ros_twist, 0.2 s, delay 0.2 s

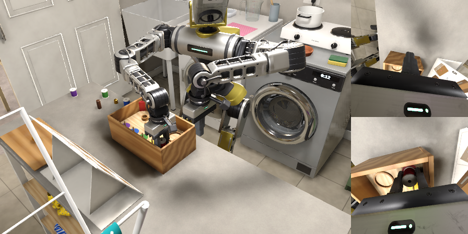R 490 48 89, 0 0 -100, 98 -20 0, 31. L 473 197 202, 0 0 -100, 98 -20 0, 0. Base. Camera 1171 576 852, -67 -45 -59, -53 85 -5

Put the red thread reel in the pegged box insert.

right_twist: {linear: {x: -0.001, y: 0.000, z: -0.023}, angular: {x: 0.00, y: 0.00, z: 0.00}}
right_gripper: {position: 0.025}
left_twist: {linear: {x: 0.000, y: 0.000, z: 0.000}, angular: {x: 0.00, y: 0.00, z: 0.00}}
left_gripper: {position: 0.000}
cmd_vel: {linear: {x: 0.000, y: 0.000}, angular: {z: 0.00}}
